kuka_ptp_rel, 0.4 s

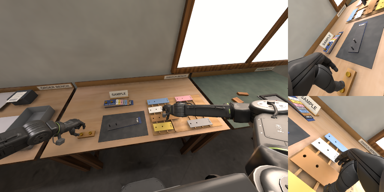R joints 72 60 -104 113 28 -51 83, 497 -235 45, 0 5 -100, 100 -2 0, 62, tips 12 2 104, 18 76 105, 3 77 105, -11 77 102, -23 78 91. L joints 94 80 -122 119 63 -29 20, 441 298 95, 0 -1 -100, -86 50 0, 17, tips 13 -19 104, 13 -60 105, 5 -37 63, -8 -34 56, -18 -33 51. Torso joints 797. Base. Camera 133 -14 625, 70 -12 -70, -17 -98 0

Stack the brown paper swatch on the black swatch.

R: PTP_REL {A1 -0.09, A2 0.10, A3 0.10, A4 -0.08, A5 0.03, A6 0.14, A7 -0.14}
R: GRIP(62.6)
L: PTP_REL {A1 0.00, A2 0.02, A3 0.01, A4 0.05, A5 -0.07, A6 -0.03, A7 0.06}
